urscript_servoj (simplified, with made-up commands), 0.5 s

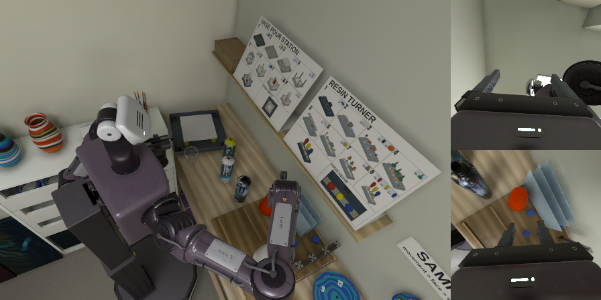R joints 141 67 -142 114 -58 6 -97, 511 -314 247, 37 13 -92, 74 -64 21, 46. L joints -43 12 -13 136 8 89 99, 230 182 429, 0 0 100, -95 32 0, 110. Torso joints 823. Base. Camera -38 -485 1174, 45 44 -78, 77 -63 9
right: servoj([2.4680, 1.1699, -2.4851, 1.9947, -1.0113, 0.0987, -1.7001])
right: rq_move(149)
left: servoj([-0.7550, 0.2177, -0.2228, 2.3668, 0.1362, 1.5597, 1.7245])
left: rq_move(0)
set_torso([0.823])
set_base([0.000, 0.000, 0.0000])

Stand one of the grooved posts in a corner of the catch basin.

right: servoj([2.4655, 1.1629, -2.4827, 1.9954, -1.0106, 0.0980, -1.6939])
left: servoj([-0.7573, 0.2103, -0.2160, 2.3662, 0.1362, 1.5601, 1.7341])
set_base([-0.004, -0.034, -0.1632])
